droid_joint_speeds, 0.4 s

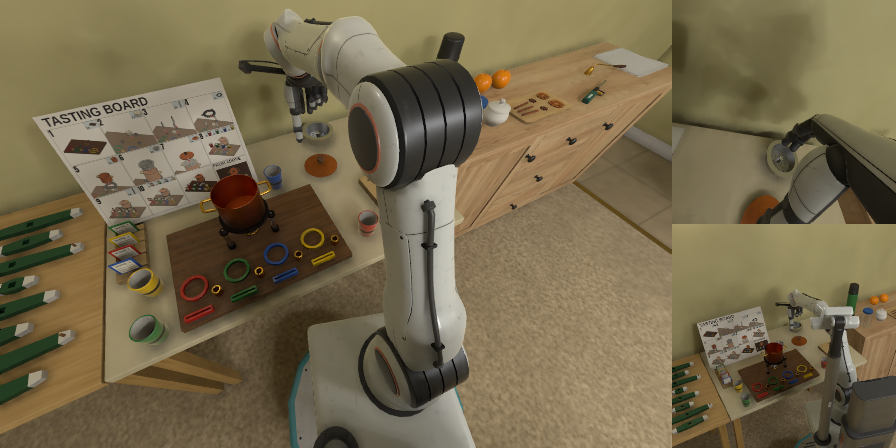R joints -13 21 84 -36 52 24, 743 123 134, -2 0 -100, 97 -23 -2, 126, tips 21 -7 176, 33 140 178, 9 140 178, -14 57 94, -30 56 85. Torso joints 358. Base. Camera 13 145 614, 57 -10 -82, -17 -99 0

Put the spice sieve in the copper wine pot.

[0.22, 0.50, -0.51, 0.18, -0.07, -0.29, 0.08, 0.000, 0.000, 0.000, 0.000, 0.000, 0.000, 0.000, 0.000, 0.000, 0.000, 0.000, 0.000, 0.000, 0.000, 0.000, 0.000, 0.000, 0.000, 0.000]
